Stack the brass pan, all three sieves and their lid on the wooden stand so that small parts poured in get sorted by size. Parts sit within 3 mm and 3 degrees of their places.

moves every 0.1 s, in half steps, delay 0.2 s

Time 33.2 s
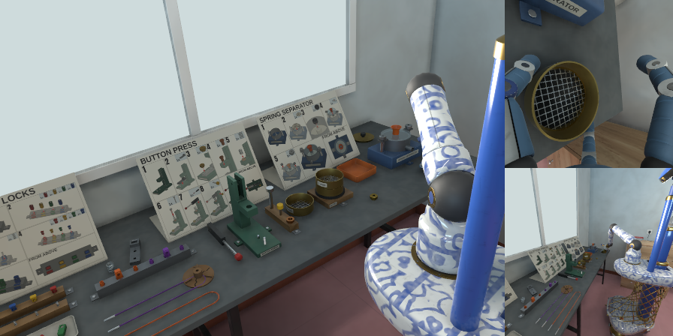C528 R659692599528557577591459498130t500428647i563536647m436537646e604593515

Rt500502500i496498500m509495500
Rt500494500i497498500m504497500
Rt500509501i485491500m515491501
Rt500525500i466481496m533481497
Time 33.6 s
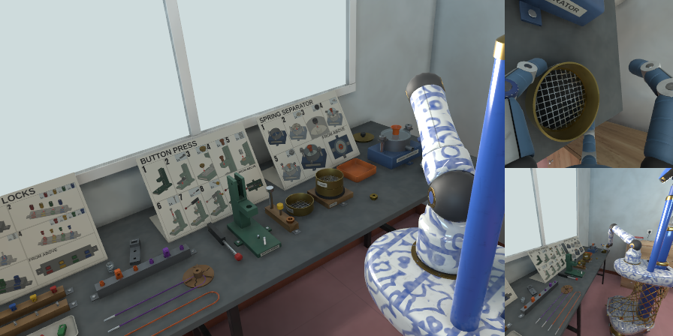C528 R659692599528557577591459498113t500433647i555532647m445532646e604593515

Rt500538498i455474489m545474490
R500496500t500530499i472484493m534474493
R500488500t500531496i490494496m524468492
R500476500t500523498i511506504m506468497
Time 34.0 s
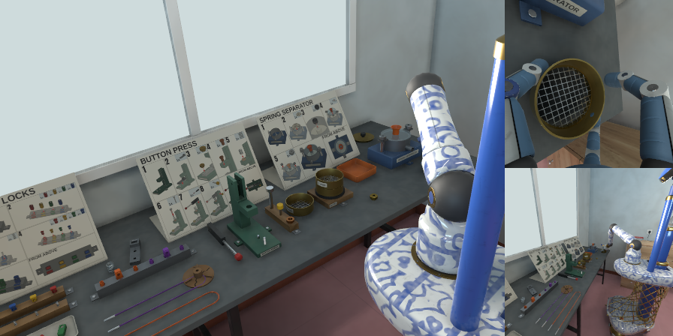C528 R659692599528557577591459498077t500437647i520511642m461538647e604593515

R500462500t501516499i519511506m499473499
R500454500t501512500i520511505m499477499
R500458500t501510501i515509503m503482500
R500470500t501509501i511506501m506487500
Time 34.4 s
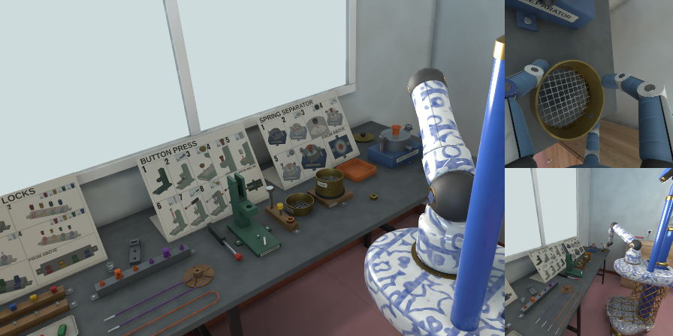C528 R659685599528557577591459498089t500437646i530517645m450534646e605587512

R500486500t500507501i508505501m508489501
Ri506503500m507490500
Rt500507500i504503500m507491500
Rt500506500i503502500m507492500
